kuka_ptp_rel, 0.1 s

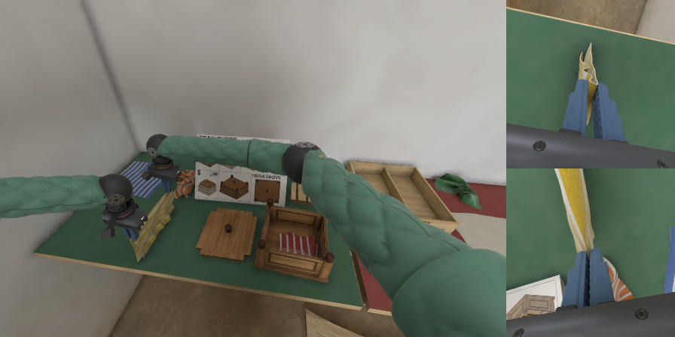R joints 78 1 -89 68 79 -79 84, 841 260 121, 3 10 -99, 29 95 10, 2. L joints 99 61 -121 124 76 -73 47, 621 330 123, 3 10 -99, 29 95 10, 8. Torso joints 745. Camera 152 -4 718, 79 -10 -60, -13 -99 1

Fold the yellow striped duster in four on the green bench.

R: PTP_REL {A1 -0.53, A2 1.37, A3 -0.14, A4 1.51, A5 -0.12, A6 2.14, A7 0.15}
R: GRIP(0.9)
L: PTP_REL {A1 -0.04, A2 -1.62, A3 -1.13, A4 0.34, A5 -1.89, A6 -0.60, A7 2.51}
L: GRIP(4.1)
